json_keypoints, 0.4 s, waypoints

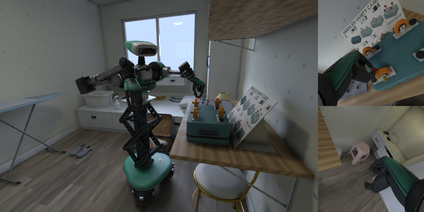R 423 -490 1116, 1 1 -100, 82 -57 0, 42, tips 15 18 125, 21 75 125, 4 76 125, -12 76 122, -28 78 109. L 546 -17 1071, -3 0 -100, -93 -38 2, 0, tips 15 -36 124, 16 -56 125, 7 -45 63, -10 -43 56, -22 -42 51. Base. Camera 925 -1003 1336, -56 77 -30, 81 58 -4
{"right": {"points": [422.5, -490.8, 1236.2, 397.9, -472.3, 1116.1, 448.8, -507.6, 1116.2], "thumb": [15.0, 18.3, 124.5], "index": [21.0, 74.8, 124.8], "middle": [4.1, 75.8, 125.0], "ring": [-12.4, 76.3, 121.8], "little": [-27.6, 77.8, 109.1]}, "left": {"points": [549.4, -16.5, 1190.8, 537.0, -20.3, 1071.1, 555.5, -12.7, 1070.6], "thumb": [15.0, -36.2, 123.7], "index": [16.0, -55.6, 125.3], "middle": [6.6, -44.8, 63.1], "ring": [-10.0, -43.0, 55.8], "little": [-21.8, -41.6, 51.3]}, "base": [0.0, 0.0, 0.000]}

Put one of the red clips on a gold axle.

{"right": {"points": [421.9, -491.0, 1236.2, 397.3, -472.3, 1116.2, 448.3, -507.7, 1116.3], "thumb": [15.0, 18.7, 123.8], "index": [21.0, 75.0, 124.8], "middle": [4.1, 75.9, 125.0], "ring": [-12.5, 76.5, 121.7], "little": [-27.5, 77.6, 109.1]}, "left": {"points": [565.5, -62.2, 1188.2, 540.4, -35.2, 1073.5, 559.0, -27.6, 1073.0], "thumb": [18.0, -52.2, 117.7], "index": [18.8, -38.4, 118.3], "middle": [6.6, -44.7, 62.9], "ring": [-10.2, -43.3, 55.6], "little": [-21.1, -40.7, 52.1]}}
